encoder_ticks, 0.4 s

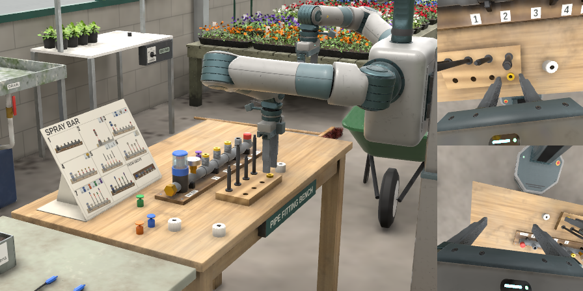R joints 107 59 -87 131 -73 97 -107, 440 -282 268, 0 0 -100, 0 100 0, 128. L joints 98 24 -114 127 83 -69 -77, 440 72 61, 0 0 -100, 0 -100 0, 50. Torso joints 690. Base. Camera -354 2110 842, 41 -86 -31, -90 -44 0
3261,2720,1053,3533,1223,3152,828,128,3161,2319,748,3488,2990,1265,1169,50,690,0,0,2048

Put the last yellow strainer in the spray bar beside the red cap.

3261,2720,1053,3533,1223,3152,828,128,3132,2312,733,3476,2956,1273,1175,50,690,0,0,2048
